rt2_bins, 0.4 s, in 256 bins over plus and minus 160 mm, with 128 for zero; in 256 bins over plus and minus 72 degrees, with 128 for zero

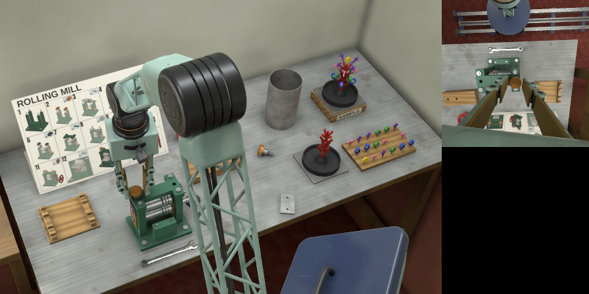R 33 -600 197, 0 0 -100, 98 -21 0, 43. Base. Camera 411 469 1611, -34 -58 -74, -88 47 4

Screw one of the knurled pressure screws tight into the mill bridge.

0 128 128 128 128 128 129 221 128 128 128
